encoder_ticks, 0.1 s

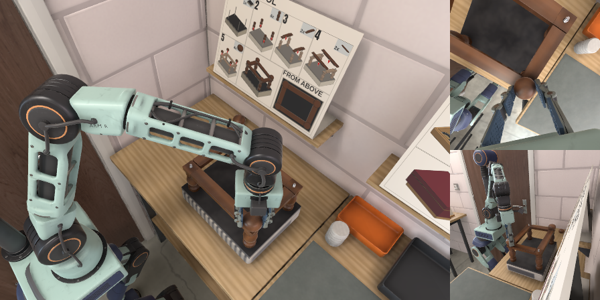R joints 2 20 -46 93 16 73 84, 405 -286 217, 1 1 -100, 72 -70 0, 49. Torso joints 286. Base. Camera 130 -486 924, 42 46 -79, 73 -68 -1
2068,2278,1527,3111,2227,2878,2999,49,286,0,0,2048

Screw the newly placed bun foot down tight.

2006,2293,1446,3118,2259,2881,3286,40,286,0,0,2048
